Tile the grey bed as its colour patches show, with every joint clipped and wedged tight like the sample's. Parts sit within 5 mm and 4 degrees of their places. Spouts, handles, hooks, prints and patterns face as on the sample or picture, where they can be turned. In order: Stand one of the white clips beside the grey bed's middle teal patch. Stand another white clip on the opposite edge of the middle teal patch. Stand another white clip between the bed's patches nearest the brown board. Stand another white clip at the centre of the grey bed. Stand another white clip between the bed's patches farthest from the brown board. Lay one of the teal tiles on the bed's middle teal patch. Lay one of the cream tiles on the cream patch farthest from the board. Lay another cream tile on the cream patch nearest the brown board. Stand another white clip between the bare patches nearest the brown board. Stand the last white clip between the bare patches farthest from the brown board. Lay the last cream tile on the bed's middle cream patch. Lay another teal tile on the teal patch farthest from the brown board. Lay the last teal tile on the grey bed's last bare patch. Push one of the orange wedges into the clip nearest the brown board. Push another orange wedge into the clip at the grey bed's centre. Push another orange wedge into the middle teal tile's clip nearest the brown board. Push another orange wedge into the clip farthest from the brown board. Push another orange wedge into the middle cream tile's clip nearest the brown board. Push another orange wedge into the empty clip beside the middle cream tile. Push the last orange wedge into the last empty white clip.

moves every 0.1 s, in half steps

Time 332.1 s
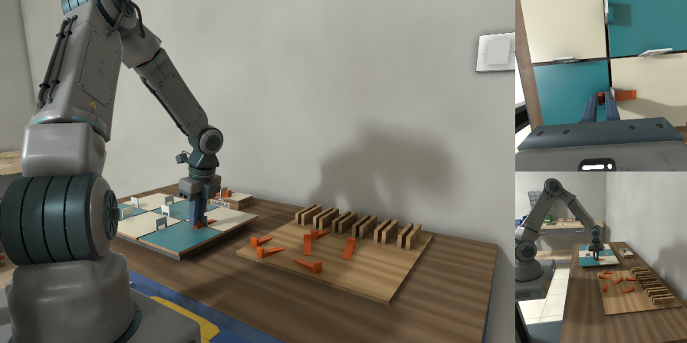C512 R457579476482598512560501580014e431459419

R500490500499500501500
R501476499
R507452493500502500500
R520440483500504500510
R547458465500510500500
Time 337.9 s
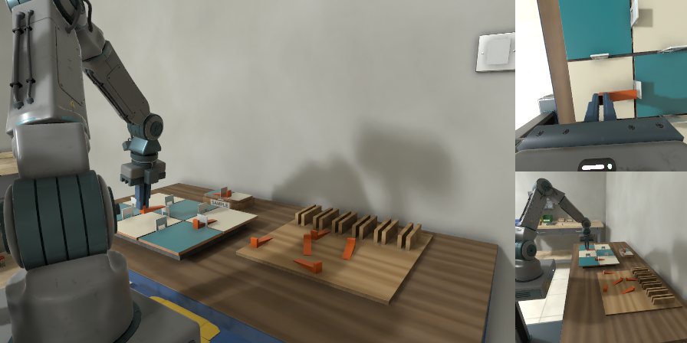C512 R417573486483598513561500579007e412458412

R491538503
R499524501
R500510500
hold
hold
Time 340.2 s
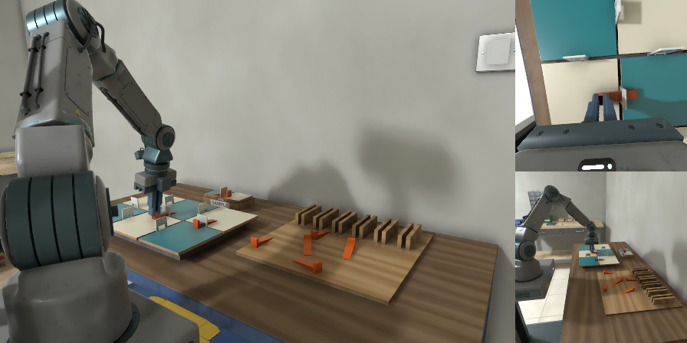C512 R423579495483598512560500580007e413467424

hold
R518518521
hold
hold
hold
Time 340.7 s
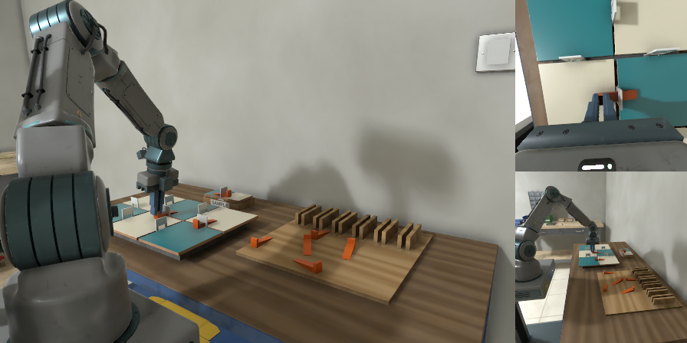C512 R424579496483598512560500580007e414468425

hold
hold
R520518520
R521518524
R524520527
R525520529
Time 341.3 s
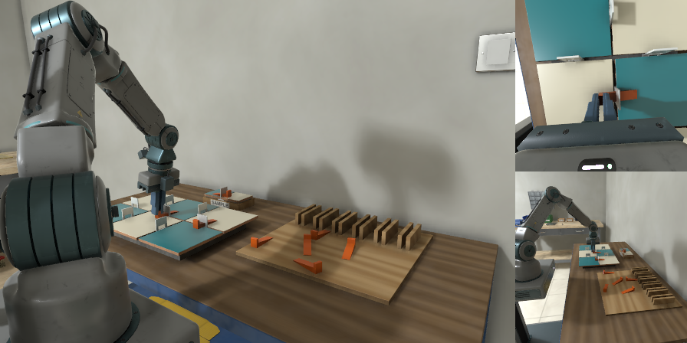C512 R425579497483598512560500580007e414468425

R524520527
R522520526
hold
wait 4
R514520517504502496500
R511518511503502497500
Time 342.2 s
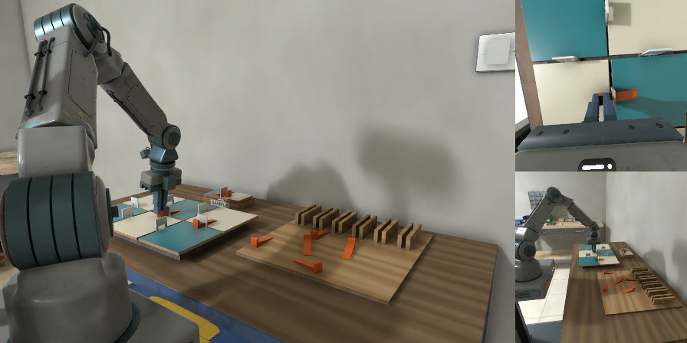C512 R426579499483598512560500580007e414469426

R507516507
R503516503501502499500
R501512501
R503506500
R503504500
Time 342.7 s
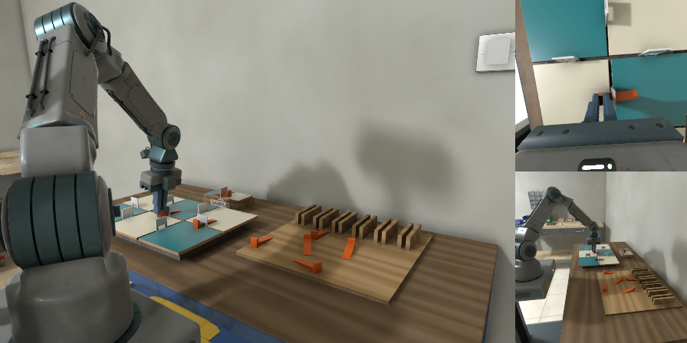C512 R426579499483598513560500580007e414468425

R501500501
hold
hold
R501500501500500500510
R501500501500500500507
hold
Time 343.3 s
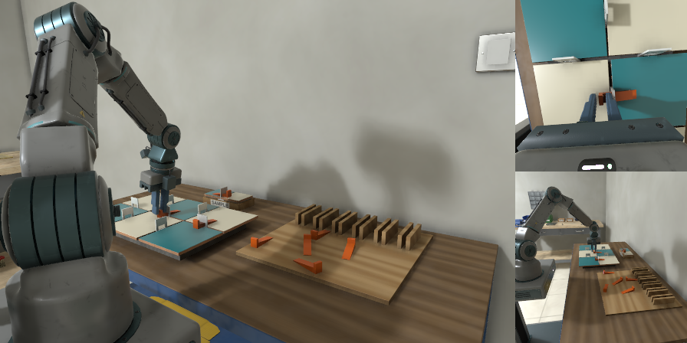C512 R426579499483598513560500580016e414468425

hold
R501494499
R501482499
R504464496500502500500
R509442492500506500500e509468469
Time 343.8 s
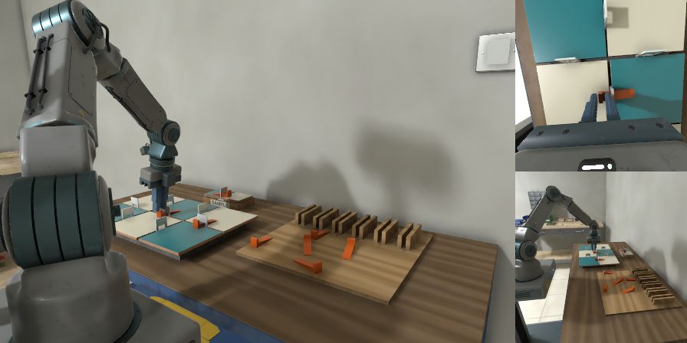C512 R426575499483598513561500580014e414466423

R529440478501516499510
R558458460504532499500
R580482444506542500500
R590500437504548501500
R594508436504550501500
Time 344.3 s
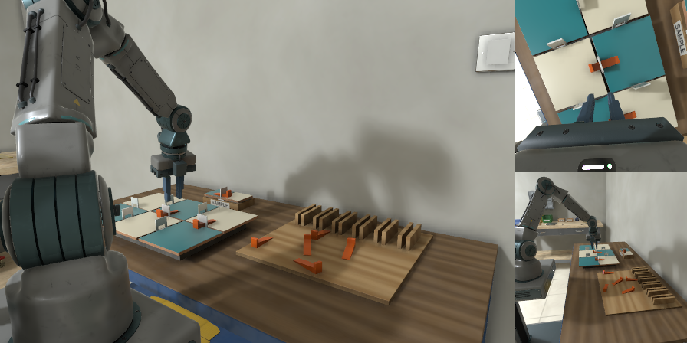C512 R442567487488597520581498558024e419456412

R594510436504550499500
R594510436504550499500
R594510436504548499500
R594512436504548499500
R594510436504550499500
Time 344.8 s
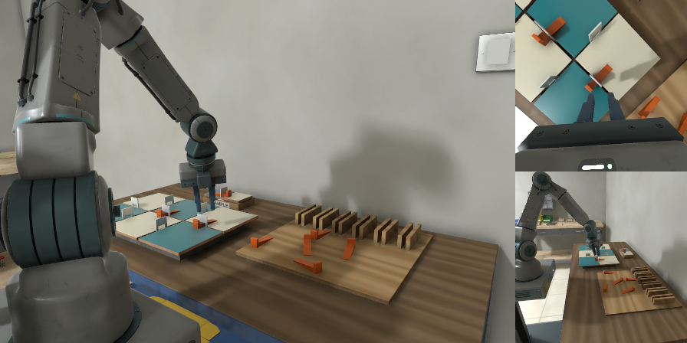C512 R464569472498596527598496521024e426452407

R596510435506550500500
R596510435506550500500e540492492
R594510433504550499500e540496495
R594512433504550499500
R594512433504548499500
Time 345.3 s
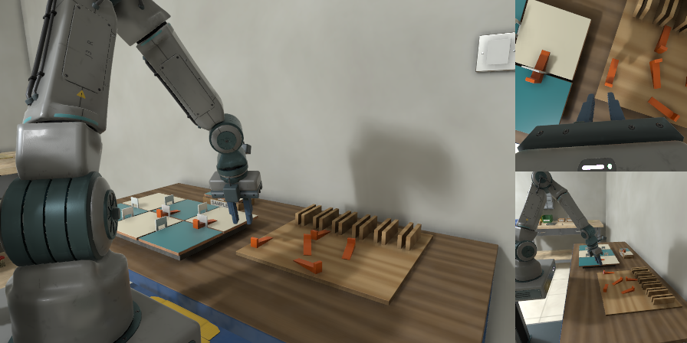C512 R492572453513595529595496470024e436450405

R594510433504548499500
R594510433504550499500
R594510433506550500500
R591512436506548500500
R584512440504544499500
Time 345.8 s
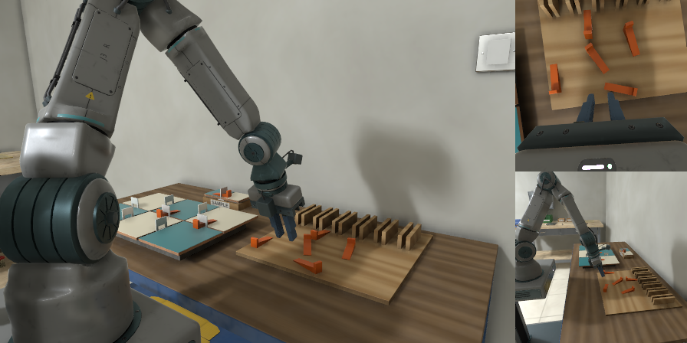C512 R517575435525593525573499431024e447453408

R570514449503538497500
R554518458501530499500
R539518471503520500500
R521516485501510499500
R510512493500504500500
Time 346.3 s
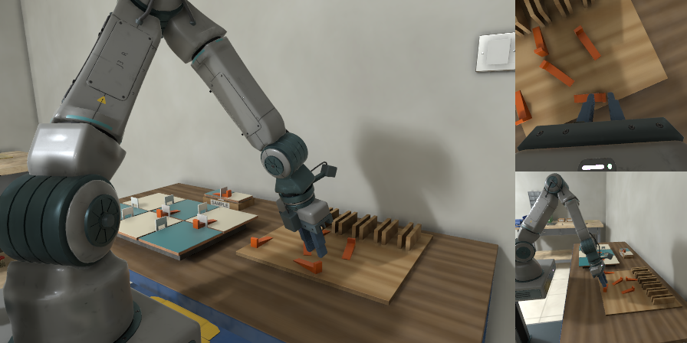C512 R530579426531593520555500416024e455457413

R501506499500502500500
hold
hold
hold
hold
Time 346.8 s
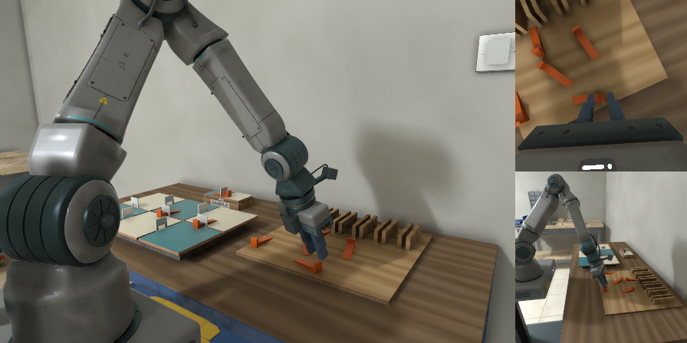C512 R530580425532593520554500416024e456458413

R500506497
R500512494
R501522496501498501500
R500526497
R500522497
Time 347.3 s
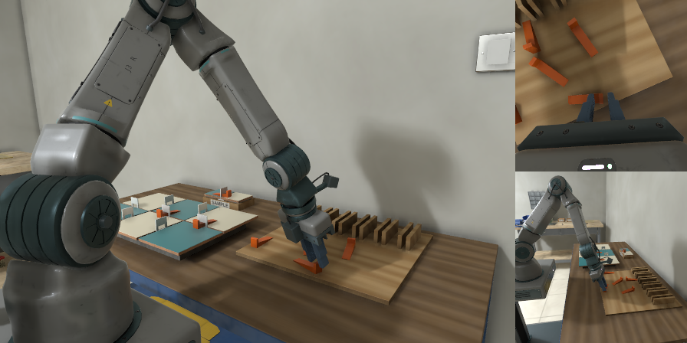C512 R530585425531593521555501416024e459460414

R499514499
R500506500
hold
hold
R500500500500500500476
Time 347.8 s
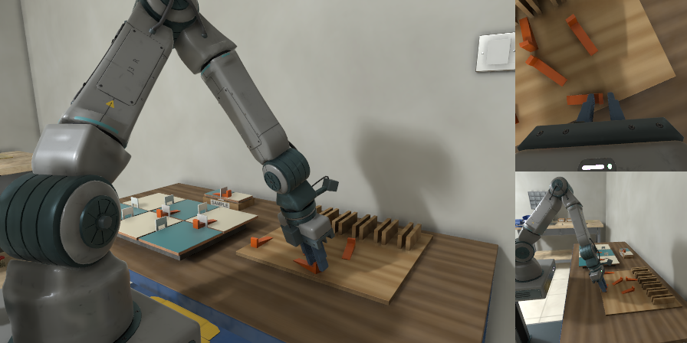C512 R530586425531593521554501416024e460461416

hold
hold
hold
hold
hold
R500492500
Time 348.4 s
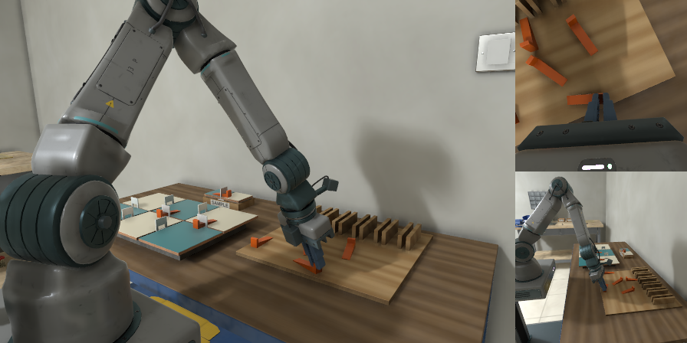C512 R530586424531593521555501416007e460461415

R500478500
R499456501
R491442508
R473444532500496500500
R457456556500492500500
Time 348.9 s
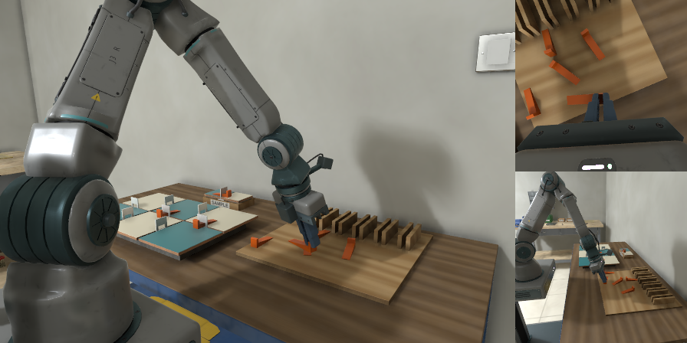C512 R526574429531593522556501417007e452454409

R444472571499490499500
R438486580500488500500
R435496583500488500500
R435498583500488500500
R434498581500488500500
